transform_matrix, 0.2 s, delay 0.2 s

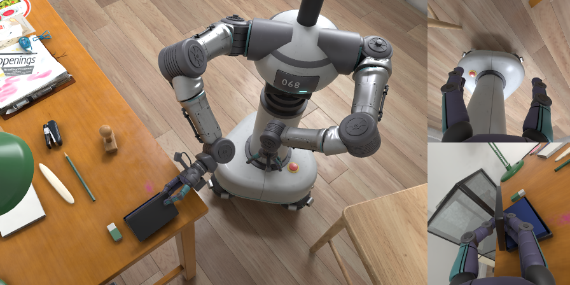R 483 -261 769, 82 -56 -13, -51 -63 -59, 0, tips 0 -6 96, 8 4 97, -8 4 96. L 224 -31 542, 0 0 -100, 0 -100 0, 83, tips 0 50 96, 8 -49 97, -8 -49 97. Camera 797 -121 1577, -51 -6 -86, -18 98 3
right matrix: -0.249 -0.515 0.820 0.483 -0.546 -0.625 -0.558 -0.261 0.800 -0.587 -0.125 0.769; gripper: 0.000; thumb: 0.000 -0.006 0.096; index: 0.008 0.004 0.097; middle: -0.008 0.004 0.096
left matrix: 1.000 0.001 0.000 0.224 0.001 -1.000 0.001 -0.031 0.000 -0.001 -1.000 0.542; gripper: 0.083; thumb: 0.000 0.050 0.096; index: 0.008 -0.049 0.097; middle: -0.008 -0.049 0.097

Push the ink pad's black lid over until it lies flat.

right matrix: -0.341 -0.433 0.834 0.478 -0.646 -0.536 -0.543 -0.267 0.683 -0.724 -0.097 0.762; thumb: 0.000 0.013 0.084; index: 0.008 -0.012 0.088; middle: -0.008 -0.008 0.090
